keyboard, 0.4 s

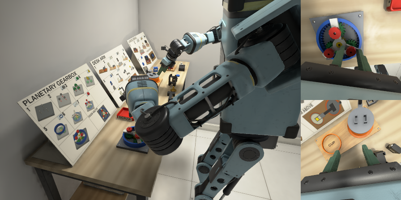R 78 453 1188, -40 87 28, 58 1 82, 60. L -35 516 671, 2 100 -1, 58 -1 82, 34. Base. Camera 576, 0 49 87, 100 0 0

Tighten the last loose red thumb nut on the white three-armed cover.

L> k1 q48
